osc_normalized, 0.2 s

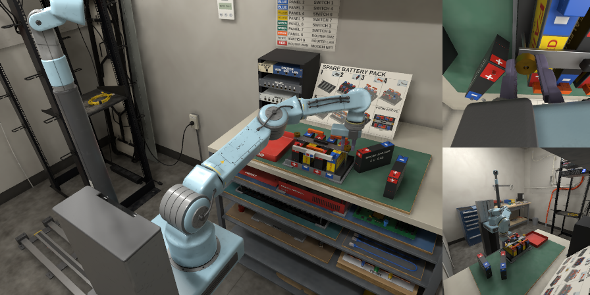R 707 -260 132, -1 -1 -100, -25 97 -1, 25. Base. Camera -374 -525 836, 64 54 -54, 60 -80 -9

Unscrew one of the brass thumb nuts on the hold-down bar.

[0.029, 0.011, 0.000, 0.005, -0.001, 0.683, 1.00, 0.000, 0.000, 0.000]
